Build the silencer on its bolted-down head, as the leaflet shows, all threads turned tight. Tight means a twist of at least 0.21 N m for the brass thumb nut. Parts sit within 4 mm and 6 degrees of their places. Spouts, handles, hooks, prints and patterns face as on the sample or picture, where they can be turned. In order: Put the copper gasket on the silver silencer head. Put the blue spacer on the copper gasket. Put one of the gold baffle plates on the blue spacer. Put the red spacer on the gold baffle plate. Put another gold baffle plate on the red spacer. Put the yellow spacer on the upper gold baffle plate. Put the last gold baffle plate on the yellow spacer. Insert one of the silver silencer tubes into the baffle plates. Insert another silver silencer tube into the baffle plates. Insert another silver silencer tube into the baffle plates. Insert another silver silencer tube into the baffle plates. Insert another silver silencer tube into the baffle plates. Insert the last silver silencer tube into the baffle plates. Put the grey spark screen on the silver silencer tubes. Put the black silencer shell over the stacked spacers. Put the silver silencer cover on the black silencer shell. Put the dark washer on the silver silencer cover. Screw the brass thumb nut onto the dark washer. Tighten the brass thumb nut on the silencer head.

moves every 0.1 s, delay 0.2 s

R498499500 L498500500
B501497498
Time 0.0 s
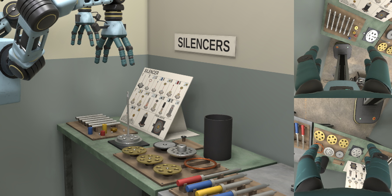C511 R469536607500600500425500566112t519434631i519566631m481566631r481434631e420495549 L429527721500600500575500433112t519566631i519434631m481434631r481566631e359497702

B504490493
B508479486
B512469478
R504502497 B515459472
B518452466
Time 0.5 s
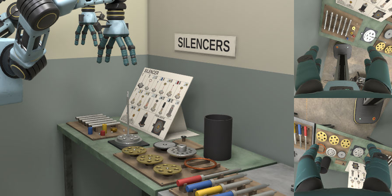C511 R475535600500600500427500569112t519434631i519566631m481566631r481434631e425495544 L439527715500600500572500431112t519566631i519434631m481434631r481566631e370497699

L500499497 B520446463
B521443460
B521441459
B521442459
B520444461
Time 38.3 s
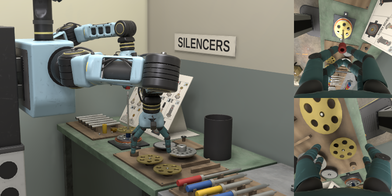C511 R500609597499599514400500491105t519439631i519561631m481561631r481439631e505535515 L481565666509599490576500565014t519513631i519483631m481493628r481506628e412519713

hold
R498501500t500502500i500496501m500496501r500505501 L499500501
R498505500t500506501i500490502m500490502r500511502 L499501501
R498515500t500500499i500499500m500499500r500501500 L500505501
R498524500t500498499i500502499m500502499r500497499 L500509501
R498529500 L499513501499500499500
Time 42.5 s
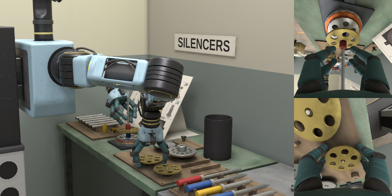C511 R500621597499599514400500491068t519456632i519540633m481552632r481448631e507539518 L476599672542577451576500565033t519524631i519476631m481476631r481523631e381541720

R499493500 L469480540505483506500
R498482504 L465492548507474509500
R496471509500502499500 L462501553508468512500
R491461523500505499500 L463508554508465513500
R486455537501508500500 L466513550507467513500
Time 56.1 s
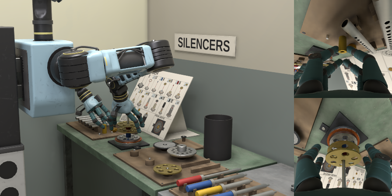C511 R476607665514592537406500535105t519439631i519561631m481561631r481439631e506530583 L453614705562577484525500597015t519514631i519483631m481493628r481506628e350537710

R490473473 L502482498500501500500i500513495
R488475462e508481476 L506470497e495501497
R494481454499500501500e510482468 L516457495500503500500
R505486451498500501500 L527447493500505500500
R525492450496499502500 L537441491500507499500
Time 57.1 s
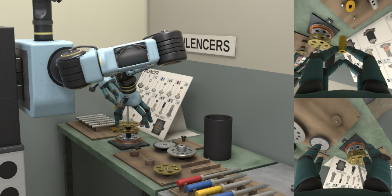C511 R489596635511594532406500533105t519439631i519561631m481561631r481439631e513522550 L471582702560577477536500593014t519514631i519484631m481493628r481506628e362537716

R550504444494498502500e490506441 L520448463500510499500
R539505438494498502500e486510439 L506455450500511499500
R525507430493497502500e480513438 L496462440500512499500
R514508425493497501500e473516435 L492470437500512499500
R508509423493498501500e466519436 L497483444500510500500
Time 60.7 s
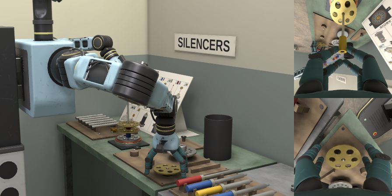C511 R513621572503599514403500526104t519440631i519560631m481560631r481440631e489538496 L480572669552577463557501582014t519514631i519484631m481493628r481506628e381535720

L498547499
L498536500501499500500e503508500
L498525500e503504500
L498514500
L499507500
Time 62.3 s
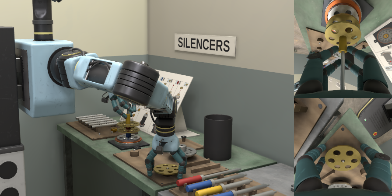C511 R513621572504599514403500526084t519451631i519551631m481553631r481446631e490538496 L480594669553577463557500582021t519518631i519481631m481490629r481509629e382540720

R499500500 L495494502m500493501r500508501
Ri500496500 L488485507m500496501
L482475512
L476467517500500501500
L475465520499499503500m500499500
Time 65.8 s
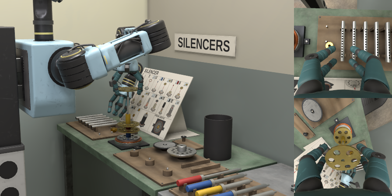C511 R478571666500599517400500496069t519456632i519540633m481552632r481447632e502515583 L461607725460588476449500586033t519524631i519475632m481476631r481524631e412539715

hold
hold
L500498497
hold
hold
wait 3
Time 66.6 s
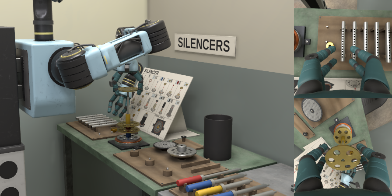C511 R478571665500599517400500497069t519456632i519540633m481552632r481447632e502515583 L461607725460588476449500586033t519524631i519475632m481476631r481524631e412539715

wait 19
L499501499t500495499i500506499m500504500r500496500
R500501498500499500500 L499504498m500505500
R500504498499499500500 L499511498501501500500t500495500
R500509498498499500500 L499518498t500499500m500502500
R499515499500500500500 L499522498t500496499i500507498m500507498r500494498
R500521499503500500500 L499522498t500499500i500502500m500502500r500499500
R500531498509500500500 L499516498t500496499i500506499m500506498r500494499
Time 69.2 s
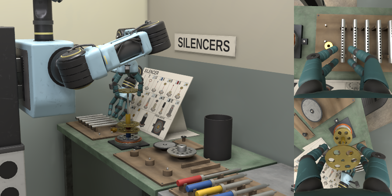C511 R478573665500599516400500496069t519456632i519540633m481552632r481447632e502516584 L461612725459588477450500587021t519519631i519482630m481482631r481519630e413542715

R500539497513500500500 L500509498t500500501i500500501m500501500r500500501
R499545496513500501500 Lt500501501i500498501m500497501r500501501
R499544497511500501500
R499536497507500501500
R499526498 L499499499
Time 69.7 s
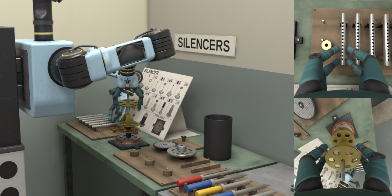C511 R478589665499596529400500496069t519456632i519540633m481552632r481448632e507523579 L461617725459588477450500587018t519518631i519483631m481483631r481517631e414544714

R499515498 Li500499500
hold
hold
R500500499
hold
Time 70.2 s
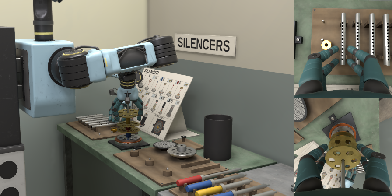C511 R478596665499595532400500496069t519456632i519540633m481552632r481448632e507526578 L461617725459588477450500587020t519518631i519482631m481481631r481518631e414544714

hold
hold
hold
R499499498
hold
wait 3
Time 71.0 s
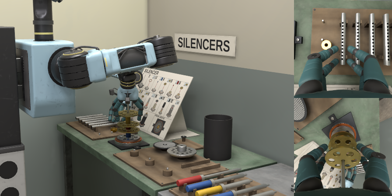C511 R478596665499595532400500496069t519456632i519540633m481552632r481448632e507526578 L461617725459588477450500587020t519518631i519482631m481481631r481518631e414544714

hold
hold
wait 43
L499500499t500496500i500503500m500503500r500497500
Rt500497500i500503500m500491501r500508501 Lt500494500i500505500m500505500r500496500
Rt500490500i500512500m500500501r500500501 L499501499r500495500
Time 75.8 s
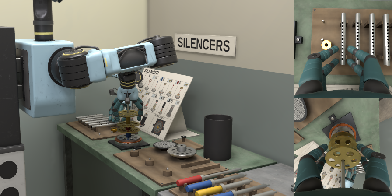C511 R478596665499595532400500496069t519456632i519541633m481552632r481448632e507526578 L461617725459588477450500587017t519516631i519483631m481482631r481517631e414544714

Rt500485499i500519498m500507500r500493499 L500500498t500494500i500505500m500505500r500496500
Rt500486498i500518497m500509499r500492499 Lt500494500i500505500m500505500r500496500
Rt500492499i500512498m500508499r500492499 Lt500494500i500505500m500501500r500501500
Rm500504499r500496499 Lt500494500i500505500r500501500
Rt500499500 Li500505500m500499500r500500499
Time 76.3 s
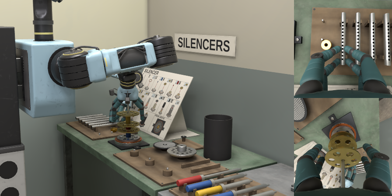C511 R478596665499595532400500496103t519440631i519559631m481560631r481440631e507526578 L461617725459588477450500587002t519508631i519489631m481487632r481514631e414544714

Li500505500r500499500
L499499499t500498499i500502499m500504499r500497499
R500497499 Lt500496498i500505498m500507498r500494499
R500493497 Li500504497r500495498
R500484492 Lt500495498i500505498m500506498r500494498
R500477485 Li500505498
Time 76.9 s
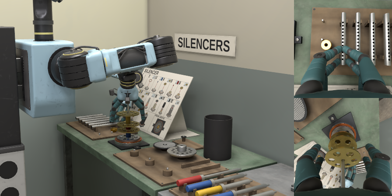C511 R478596665499595532400500496107t519439631i519562631m481561631r481439631e507526578 L461617725459588477450500587000t519505631i519492631m481488631r481514631e414544714

R501473473 L499498498
R502474462e509483465 L499497498
R506472456 L497492497501501498500t500497498
R512470455499500500500 L496487496502501497500i500505498
R524467459497502500500 L492478494503500494500e477482510
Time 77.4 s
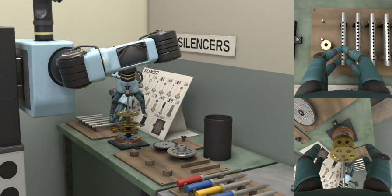C511 R479586655499594533400500496107t519439631i519562631m481561631r481439631e510520567 L461616725460589477450500587000t519504631i519492631m481488631r481514631e413544715

R536467463494503500500 L488470492505500492500e466479512
R549474466490506500500 L481461489506500489500t500497499
R558483466487508501500 L475457486507500487500i500504498
R564492465485510501500 L469456482508500485500
R566498464484510501500 L465459479508499485500
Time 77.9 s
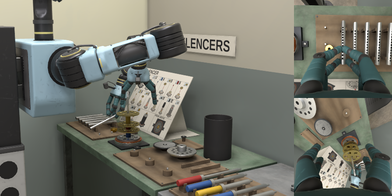C511 R494574640500597525400500501107t519439631i519562631m481561631r481439631e512516551 L456604722471594484451499587000t519504631i519492631m481488631r481514631e397536720

R565504464484510501500 L465467479508499486500
R562511466485509501500 L467474480507500488500
R554521470488507501500 L473483484505500490500t500498498
R545529475492505500500 L480488487503500493500
R531527482495503500500 L486493491502500495500t500498499
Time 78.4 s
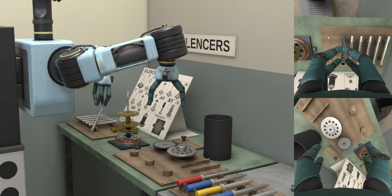C511 R520576626500600505401499514107t519439631i519562631m481561631r481439631e512519547 L443592714491599495451499587000t519504631i519492631m481488631r481514631e372534719

R518520488 L490495493502500497500
R508511494 L492495495502500497500i500503498
L493493496
R501501498500500499500 L496487495501498498500
L500479494501494499500
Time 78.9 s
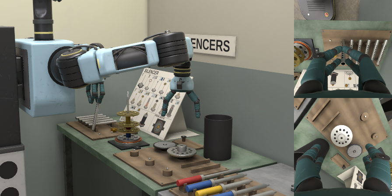C511 R528584621499600500401499517107t519439631i519562631m481561631r481439631e513522546 L439589712497600499451500587000t519505631i519492630m481488631r481514631e364535716

R500499499 L508469490501487499500
L518460487500479500500
L530454481500468500500
L541451477499458500500e549474508
Re499497501 L551450473499449500500e559470505
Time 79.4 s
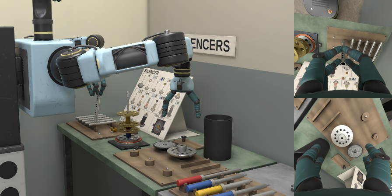C511 R528584621500600500401500517107t519439631i519562631m481561631r481439631e513522546 L443577708498600499433500575000t519505631i519491630m481488631r481514631e369532718

L557451470499442500500e564467500
L558455466499439500500e566468494
L557461462499438500500e563468488
L553469456499440499500
L546478451499443499500
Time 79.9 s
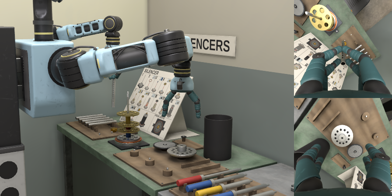C511 R528584621500600500401500517107t519439631i519562631m481561631r481439631e513521546 L466558696499600497400499505000t519504631i519491630m481488631r481514631e394519718

L537487449499450498500
L529493451499457498500
L520497460499467498500
L513500469499476499500
L507501480499485499500
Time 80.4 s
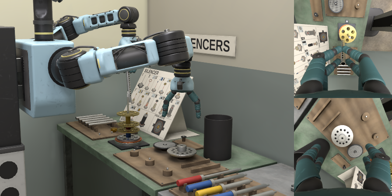C511 R528584621500600500401500517107t519439631i519562631m481561631r481439631e513521546 L481552677502600497420500440000t519504631i519491630m481488631r481514631e412511710

L503501489
L501500495500496499500
Le501497498
hold
hold
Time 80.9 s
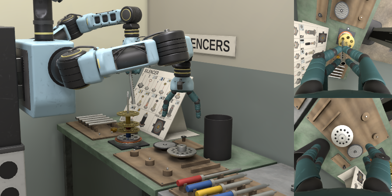C511 R528584621500600500401500517107t519439631i519562631m481561631r481439631e513521546 L484552672503600496429500430000t519504631i519491630m481488631r481514631e415510708

hold
hold
hold
hold
L498499501
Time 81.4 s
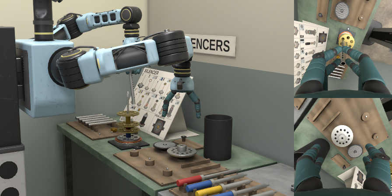C511 R528584621500600500401500517107t519439631i519562631m481561631r481439631e513521546 L484552672504600496429500429000t519504631i519491630m481488631r481514631e414509708

hold
hold
L499500500
hold
hold
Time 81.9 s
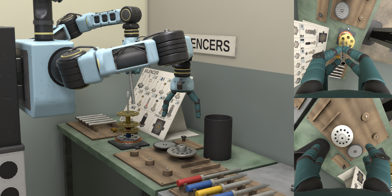C511 R528584621500600500401500517107t519439631i519562631m481561631r481439631e513521546 L484552672504600496429500430000t519504631i519491630m481488631r481514631e414509708

hold
hold
hold
L500505498t500498499
L502512497
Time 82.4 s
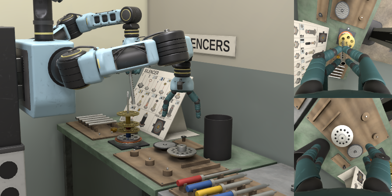C511 R528584621500600500401500517107t519439631i519562631m481561631r481439631e513521546 L484552672504600496429500429000t519504631i519491630m481488631r481514631e414509708

L503519496
L503521495
L503517495
L503512495
L501507497
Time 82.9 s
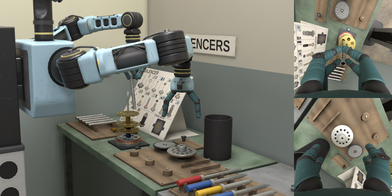C511 R528584621500600500401500517107t519439631i519562631m481561631r481439631e513521546 L485559670504600497429500430000t519504631i519491630m481488631r481514631e416512709

L498504500
L496502502
L496501503i500503499
L497502501
L500504499
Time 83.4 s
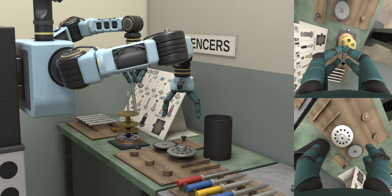C511 R528584621500600500401500517107t519439631i519562631m481561631r481439631e513521546 L485561670504600496429500430000t519504631i519491630m481488631r481514631e416512709

L502507496
L504509495
L503509495
L502507496
hold
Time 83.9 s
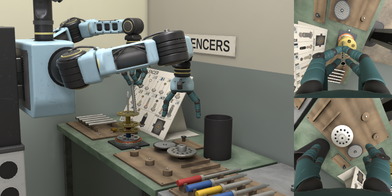C511 R528584621500600500401500517107t519439631i519562631m481561631r481439631e513521546 L486564670504600497429500429000t519504631i519491630m481488631r481514631e417514709

hold
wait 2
L501500498
L502501496
L506504493
L508508491e512500493
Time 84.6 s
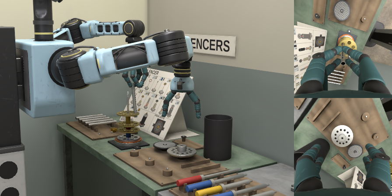C511 R528584621500600500401500517107t519439631i519562631m481561631r481439631e513521546 L487565669504600496429500429000t519504631i519491630m481488631r481514631e418514708

L506516492500500501500e511502494
L503524495502500502500
L499533498505500505500
L498539500509500509500
L498542500512500511500
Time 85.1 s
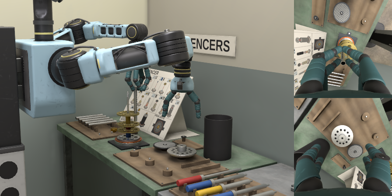C511 R528584621500600500401500517107t519439631i519562631m481561631r481439631e513521546 L489571666502600497429500430000t519504631i519491630m481488631r481514631e423515706

L499540500513500512500
L500534499510500509500
L500527499
L499518499
L498511499
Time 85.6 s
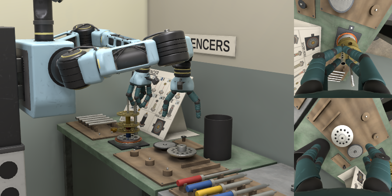C511 R528584621500600500401500517107t519439631i519562631m481561631r481439631e513521546 L489587667487598512429499429000t519504631i519491630m481488631r481514631e433520700

hold
L499502500
hold
hold
hold
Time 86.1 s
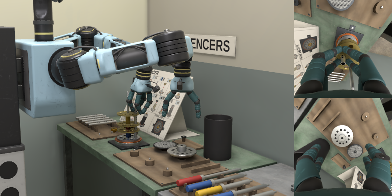C511 R528584621500600500401500517107t519439631i519562631m481561631r481439631e513521546 L489591666487598513429500429000t519504631i519491630m481488631r481514631e433521700

hold
Lt500503500i500500499m500503499r500497499
Lt500510500i500493500m500498499r500501499
Lt500514501i500489501m500495500r500504500
Lt500512500m500495500r500504500
Lm500496500
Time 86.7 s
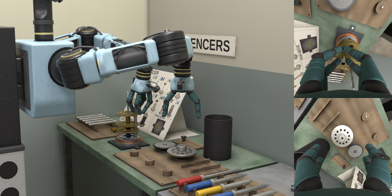C511 R528584621500600500401500517107t519439631i519562631m481561631r481439631e513521546 L489591667487598513429500429010t519513631i519487630m481486631r481515631e433521700

Lt500502500i500498500
hold
L499499499
L499496499e502496497
L500492498t500499500i500501500
L505481494
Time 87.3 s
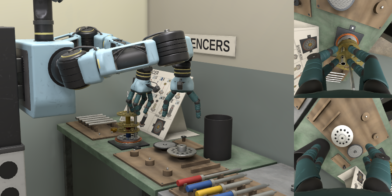C511 R528584621500600500401500517107t519439631i519562631m481561631r481439631e513521546 L489591666487598513429500429022t519519631i519481631m481482631r481518631e433521700

L510471490500501500500
L512464490498505500500
L509461496496511499500
L497458514492521497500
L484456534488530495500e460491531
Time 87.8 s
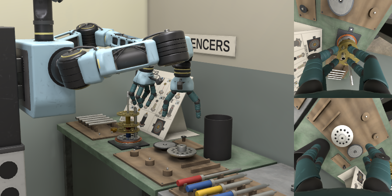C511 R528584621500600500401500517107t519439631i519562631m481561631r481439631e513521546 L493578664488599512424498435020t519518631i519482631m481482631r481518631e435517697

L473459550486537494500e446495540
L467467558486540494500
L466488560487542499500
L467509560488542504500
L469529560488543509500
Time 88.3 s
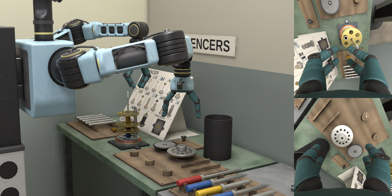C511 R528584621500600500401500517107t519439631i519562631m481561631r481439631e513521546 L484565681497600498403497477020t519518631i519482631m481482631r481518631e415516711

L469540560487543511500
L468545560486543512500e489524508
L467547560484543511500
L467547560482542510500
L467547560481541509500
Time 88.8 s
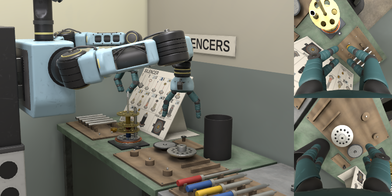C511 R528584621500600500401500517107t519439631i519562631m481561631r481439631e513521546 L470582708476596484411485544020t519518631i519482631m481482631r481518631e406527717

L468548558480539507500
L470547554480536506500
L476545541483528504500
L483540528489520503500e522520492
L490530514495511502500e515513493
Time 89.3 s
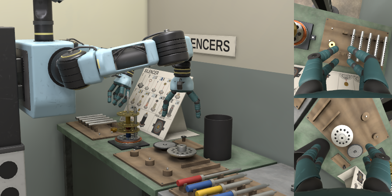C511 R528584621500600500401500517107t519439631i519562631m481561631r481439631e513521546 L458600730458587474445498583020t519518631i519482631m481482631r481518631e410537716

L495519506
hold
hold
hold
L499500499500500500500
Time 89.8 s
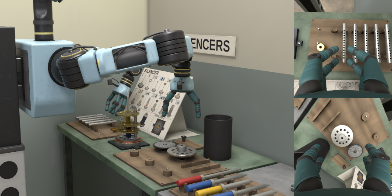C511 R528584621500600500401500517107t519439631i519562631m481561631r481439631e513521546 L457607733455586475450500587020t519518631i519482631m481482631r481518631e414541715

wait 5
L500499498
hold
hold
hold
L499501499i500499500
L498503500
L498511501
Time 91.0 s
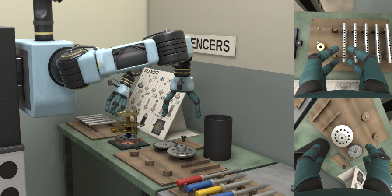C511 R528584621500600500401500517107t519439631i519562631m481561631r481439631e513521546 L457607732455586475450500587020t519518631i519482631m481482631r481518631e414541714

L497518501
L498523501
L498522501
L499516500
L499509499
